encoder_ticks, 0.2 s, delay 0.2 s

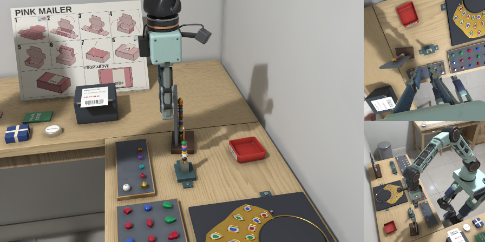R joints 13 34 35 81 -20 72 30, 567 95 171, -1 0 -100, -11 -99 0, 22. Torso joints 322. Base. Camera 404 -637 594, 22 82 -52, 96 -27 -2
2200,2431,2452,2969,1823,2867,2389,22,322,0,0,2048

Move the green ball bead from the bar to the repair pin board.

2213,2483,2427,2917,1807,2867,2344,22,322,0,0,2048
